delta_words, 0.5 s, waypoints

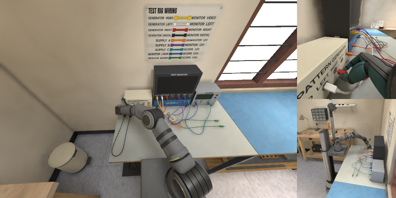R -94 667 577, -1 72 70, 100 0 2, 2, tips 13 29 104, 13 49 105, 5 38 53. Base. Head -3 45. Camera 718, 0 71 71, 100 0 0

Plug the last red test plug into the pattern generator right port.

R right 1 away 2 tipaway 0 close 2t503523489i505477488m500500500 B500500500 E499500
